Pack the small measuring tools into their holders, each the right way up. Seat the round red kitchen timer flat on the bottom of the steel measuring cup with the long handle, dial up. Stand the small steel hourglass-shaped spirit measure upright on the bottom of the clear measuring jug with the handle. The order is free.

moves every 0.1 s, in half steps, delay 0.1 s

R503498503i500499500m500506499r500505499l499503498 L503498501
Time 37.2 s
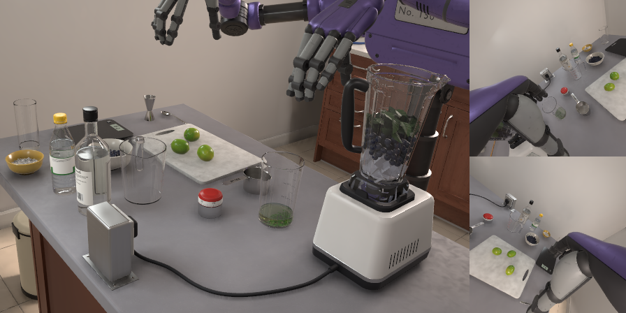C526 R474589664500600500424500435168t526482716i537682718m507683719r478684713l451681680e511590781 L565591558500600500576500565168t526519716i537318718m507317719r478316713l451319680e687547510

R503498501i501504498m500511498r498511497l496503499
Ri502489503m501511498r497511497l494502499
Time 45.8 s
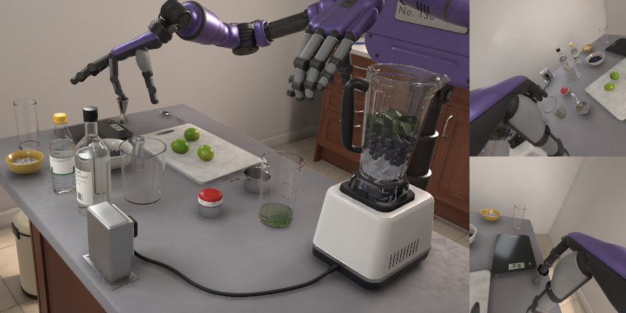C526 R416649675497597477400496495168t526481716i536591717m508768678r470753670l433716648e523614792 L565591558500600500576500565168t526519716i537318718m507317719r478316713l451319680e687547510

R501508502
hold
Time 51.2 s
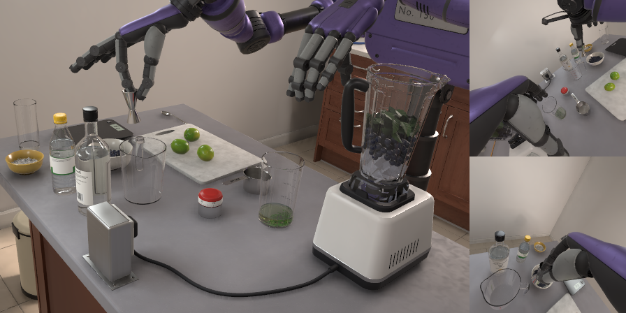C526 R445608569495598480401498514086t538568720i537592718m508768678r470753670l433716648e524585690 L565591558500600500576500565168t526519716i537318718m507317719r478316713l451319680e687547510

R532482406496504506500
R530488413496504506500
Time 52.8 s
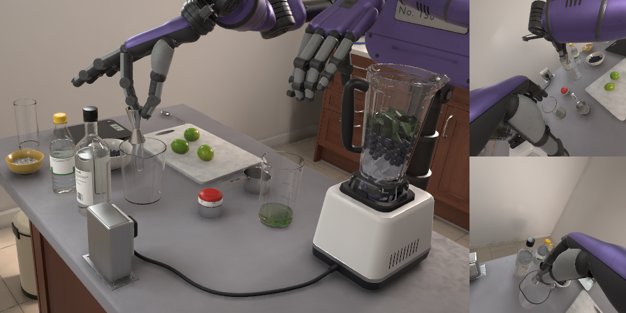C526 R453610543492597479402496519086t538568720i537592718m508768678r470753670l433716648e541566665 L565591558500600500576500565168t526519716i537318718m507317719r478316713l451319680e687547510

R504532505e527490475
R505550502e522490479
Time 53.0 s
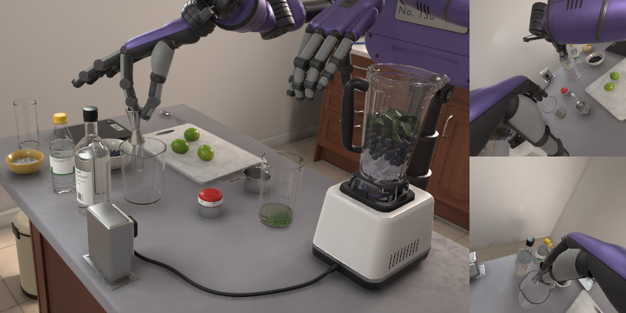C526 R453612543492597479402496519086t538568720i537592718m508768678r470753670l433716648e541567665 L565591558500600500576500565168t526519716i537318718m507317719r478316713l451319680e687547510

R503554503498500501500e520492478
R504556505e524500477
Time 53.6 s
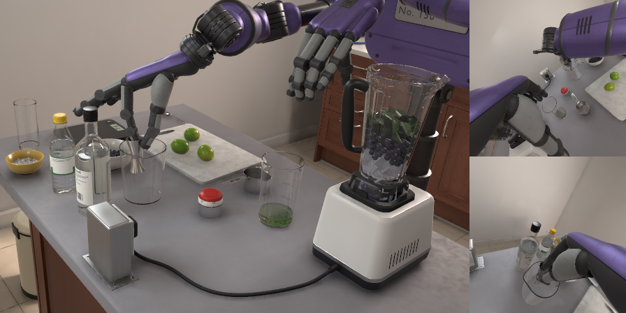C526 R453632542491597479402496519086t538568720i537592718m508768678r470753670l433716648e538573669 L565591558500600500576500565168t526519716i537318718m507317719r478316713l451319680e687547510

R506552504
R506546504
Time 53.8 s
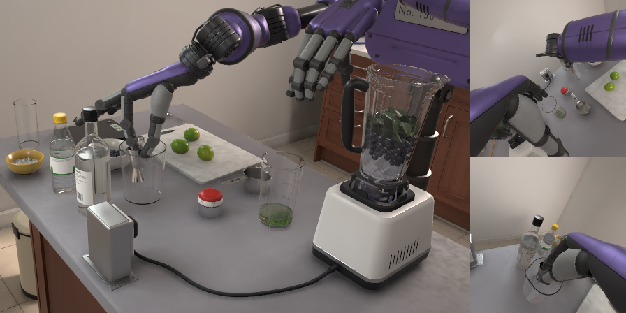C526 R453639542492597479402496519086t538568720i537592718m508768678r470753670l433716648e538576669 L565591558500600500576500565168t526519716i537318718m507317719r478316713l451319680e687547510

R506540506
R506528504
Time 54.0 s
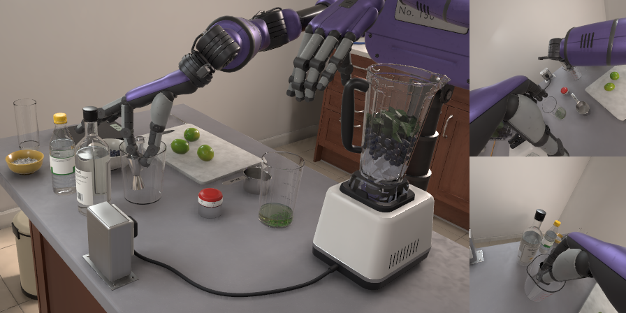C526 R453644542492597479402496519086t538568720i537592718m508768678r470753670l433716648e539579669 L565591558500600500576500565168t526519716i537318718m507317719r478316713l451319680e687547510

R504516505
R506512504e538486459
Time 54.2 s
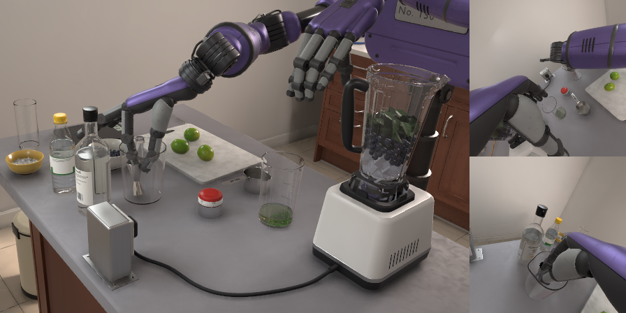C526 R453647542492597479402496519086t538568720i537592718m508768678r470753670l433716648e539581669 L565591558500600500576500565168t526519716i537318718m507317719r478316713l451319680e687547510

R506512506e536484457
R502504506
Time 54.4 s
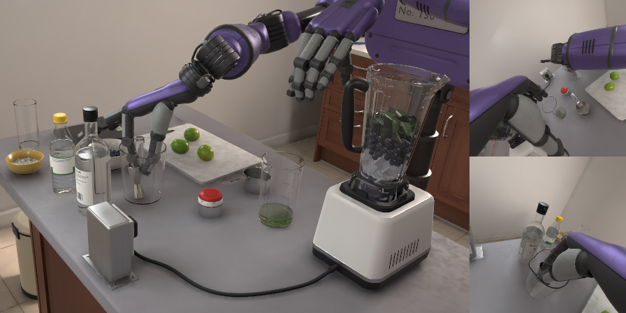C526 R453649542492597479402496519086t538568720i537592718m508768678r470753670l433716648e539581669 L565591558500600500576500565168t526519716i537318718m507317719r478316713l451319680e687547510

hold
hold
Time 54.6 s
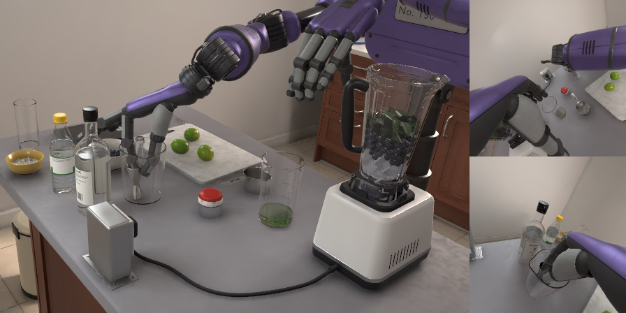C526 R453650542491597479402495519086t538568720i537592718m508768678r470753670l433716648e539581669 L565591558500600500576500565168t526519716i537318718m507317719r478316713l451319680e687547510

hold
Rt497479503i500498499
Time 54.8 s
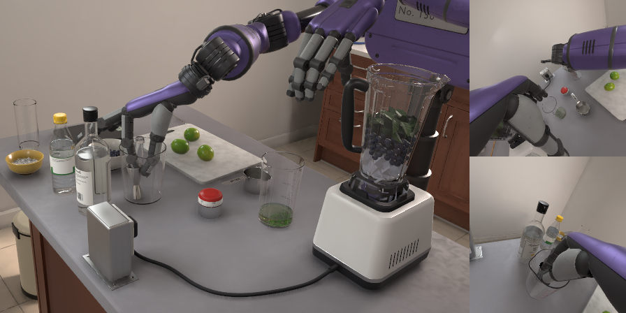C526 R453650542492597479402496519086t538568720i537592718m508768678r470753670l433716648e539581669 L565591558500600500576500565168t526519716i537318718m507317719r478316713l451319680e687547510

Rt496492502
Rt493492502i500498499
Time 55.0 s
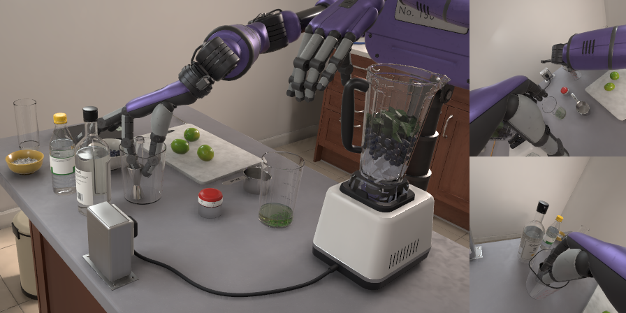C526 R453650542492597479402496519094t536559722i536590717m508768678r470753670l433716648e539581669 L565591558500600500576500565168t526519716i537318718m507317719r478316713l451319680e687547510

Rt495494501i500501500
Rt499498500
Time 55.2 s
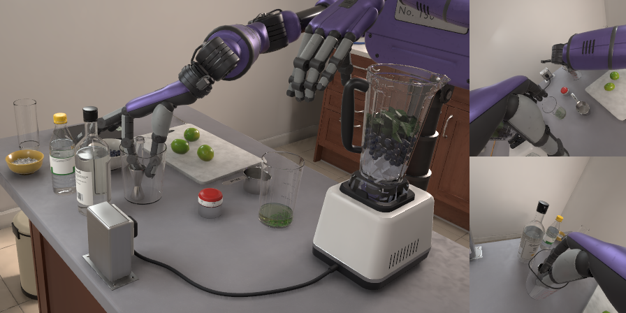C526 R453650542492597479402496519096t532557723i536590717m508768678r470753670l433716648e539581669 L565591558500600500576500565168t526519716i537318718m507317719r478316713l451319680e687547510

Rt502502500
hold
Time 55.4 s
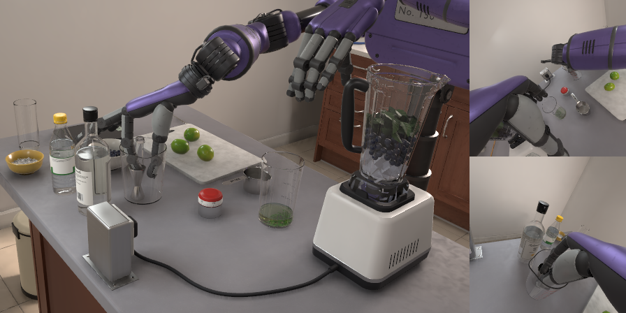C526 R453650542492597479402496519099t531554723i536591717m508768678r470753670l433716648e539581669 L565591558500600500576500565168t526519716i537318718m507317719r478316713l451319680e687547510

hold
Rt500502499
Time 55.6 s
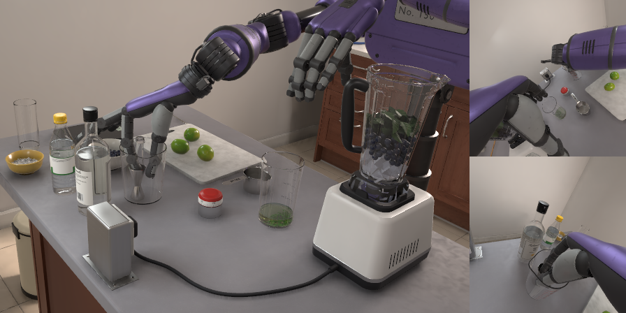C526 R453650542492597479402496519096t533557723i536591717m508768678r470753670l433716648e539581669 L565591558500600500576500565168t526519716i537318718m507317719r478316713l451319680e687547510

hold
hold
Rt500498500
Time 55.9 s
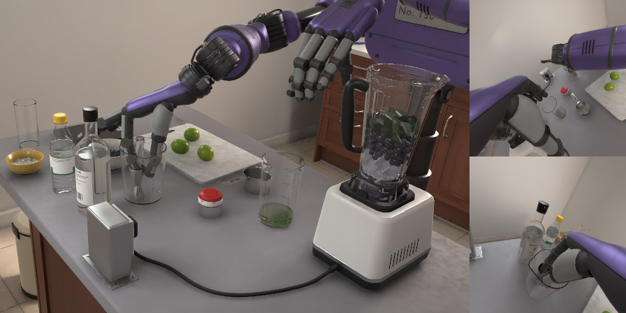C526 R453650542492597479402496519094t533559722i536591717m508768678r470753670l433716648e539581669 L565591558500600500576500565168t526519716i537318718m507317719r478316713l451319680e687547510

Rt500498501 Li501500500m501500500r500514502l500503502
Li503500500m502500500r500565492l503535511
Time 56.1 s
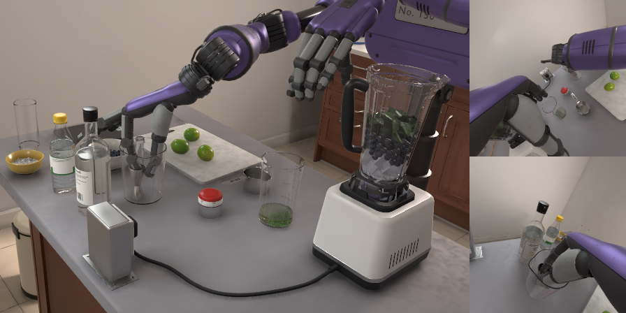C526 R453650542492597479402496519095t533558722i536591717m508768678r470753670l433716648e539581669 L565591558500600500576500565168t526519716i537318718m507317719r478316713l451319680e687547510

Li504500500m503500500r503607446l509589496
Rt500502499 Lm503500500r504589412l513606448
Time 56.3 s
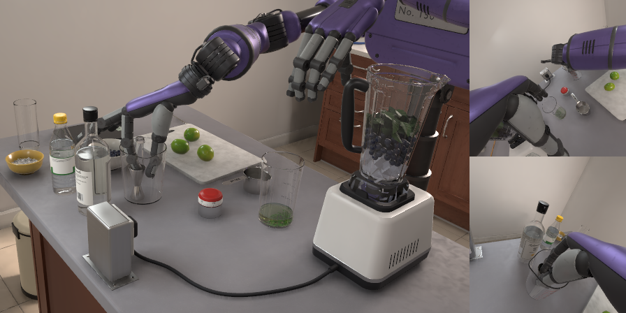C526 R453650542492597479402496519097t533556723i536591717m508768678r470753670l433716648e539581669 L565591558500600500576500565168t526518716i538318718m508317719r478342714l452330685e687547510

Lr503541419l508567419
Rt500501500 Lr501506459l502520436
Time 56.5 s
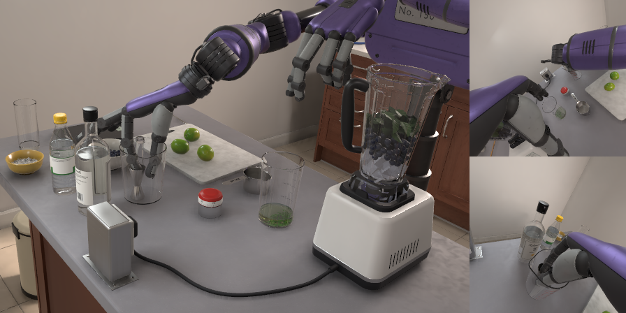C526 R453650542492597479402496519096t533557723i536591717m508768678r470753670l433716648e539581669 L565591558500600500576500565168t526519716i541318718m510317719r481425659l460413672e687547510

Rt500498501 Lr501500488l500500475
Lr501500496l502500496
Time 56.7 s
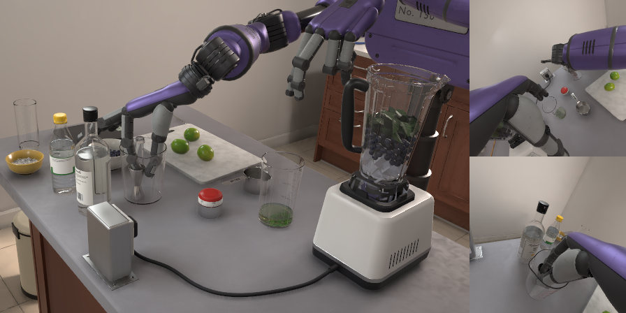C526 R453650542492597479402496519095t533558722i536591717m508768678r470753670l433716648e539581669 L565591558500600500576500565168t526519716i541318718m511317719r482430620l462433614e687547510

R506488504t500501500 L496500499t500492502i501511501m500508500r500499497l501499495
R506474504t500502499 L485502495500502500500t500488502i501515501m500512500r500499498
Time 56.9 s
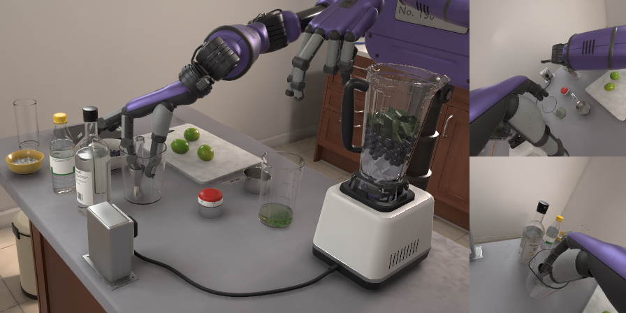C526 R453650542492597479402496519096t533557723i536591717m508768678r470753670l433716648e539581669 L565591558500600500576500565168t526519716i541318718m511317719r483430618l463433609e687547510

R504454505 L478504491t500489501i500513500m500512500
R502436506 L474506488500502500500t500489500i500511500m500512500
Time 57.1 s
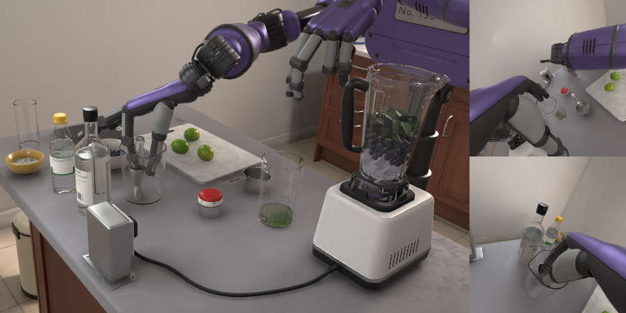C526 R453647542491597478402495519095t533558723i536591717m508768678r470753670l433716648e538580670 L563591557500600500576500565158t527511718i542329720m511324719r482430616l462432606e686547510

R504416505t500498500 L474506488499502503500t500491499i500512500m500512500
R509400501t500497501 L477506489499502503500t500490500i500512500m500512500
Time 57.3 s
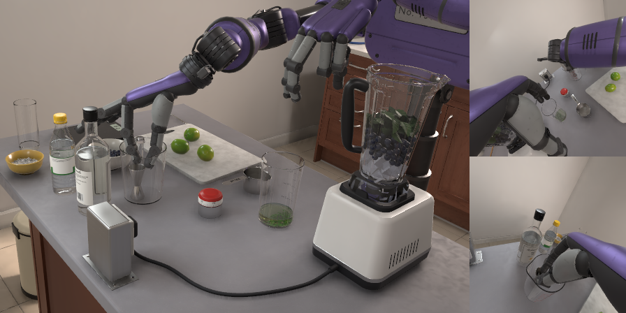C526 R452641543491597478402495520094t533559722i536591717m508768678r470753670l433716648e538578670 L560592555501600500577499564145t527505718i541335719m511332719r483430615l462432605e685547511

R511390500 L477506489499502503500t499489500i500512500m500512500
R511388500t500499500e546418445 L474506488499502504500t499488500i500512500m500512500
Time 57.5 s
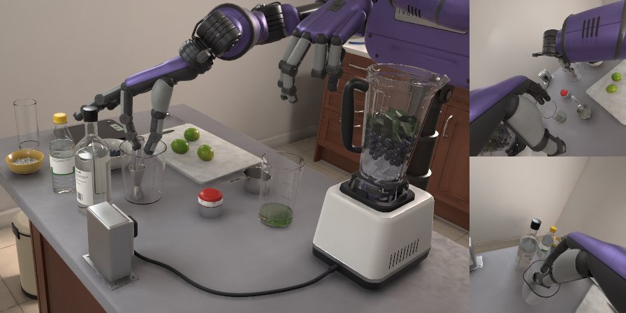C526 R452631543491597478402495520096t533557722i536591717m508768678r470753670l433716648e537573670 L557593554501600500577499564130t527498718i541344719m511340719r483430615l462432605e684548512

R508392510502498499500t500502500e536422464 L469508486499502504500t500489500i500512500m500512500
R507394525500496500500e512442487 L462510482499504503500t500490500i500512500m500512500e482518509
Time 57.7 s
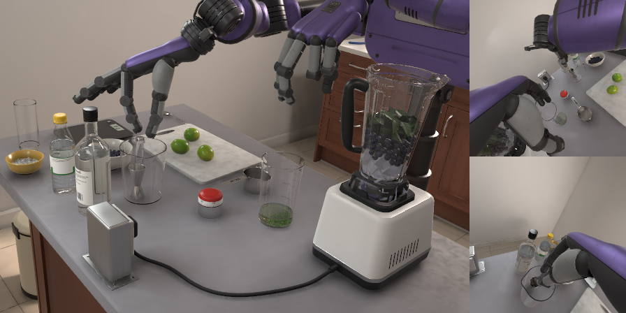C526 R453619543492597478402496520097t533556723i536591717m508768678r470753670l433716648e537565669 L554594553501600500578499563114t526490718i541352719m511348719r483430615l462432605e683549512

R507420544500492500500t500501500e486474515 L457512481499504503500t500490500i500512500m500512500e479514512
R506456557499490498500t501502499e470496534 L453510483t500490500i500505500m500512500e479516514
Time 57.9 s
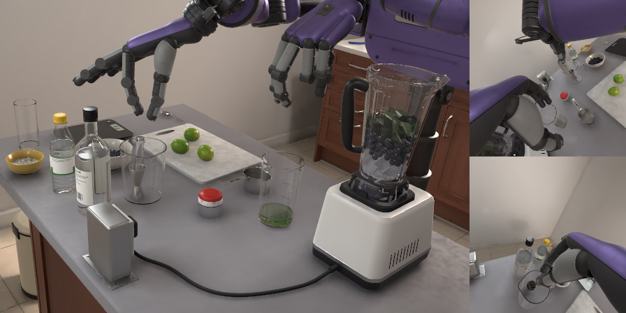C526 R454608545491597479402495519096t533557723i536591717m508768678r470753670l433716648e535560672 L550596550502600500579498561100t526484718i541360719m511356719r483430615l462432605e681550513

R507488566501488496500 L456518484499502504500t500490500i500504500m500505500
R506496570502486493500t500499500e464532553 L448520474498504505500t500501500i500501500m501500500
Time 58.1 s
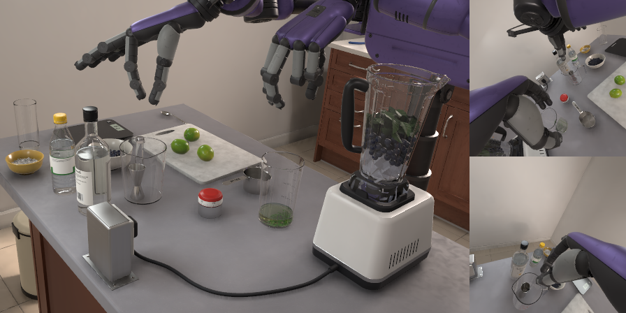C526 R454602551489597478401493516095t533558723i536591717m508768678r470753670l433716648e528559680 L545597548502600500580498560087t526478718i541366719m511364719r483430615l462432605e678550515

R509494584504484492500t499497501e466548559 L433524469498506505500t500495499i500505499m500503499r500500498l501499498
R512494600504484492500e464548572 L422526466498508507500t500496500i500501500m500502500r500500501l501500500
